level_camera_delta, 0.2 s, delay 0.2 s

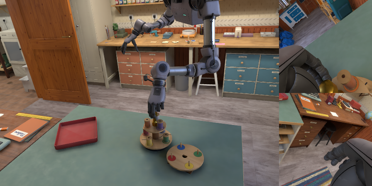R -117 487 1727, 0 100 0, -96 0 -29, 96, tips 15 -12 123, 26 105 124, 5 106 125, -16 106 122, -40 102 103. L 21 583 917, -1 100 1, 33 -1 94, 24, tips 16 -27 124, 22 -67 126, 5 -66 125, -12 -43 55, -28 -40 50. Base. Camera 763, -4 45 89, 100 9 0

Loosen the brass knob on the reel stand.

R500501499500500500500 L501500498499404498485t500480494i499510497m500508497r500500500l500500500 B500500500
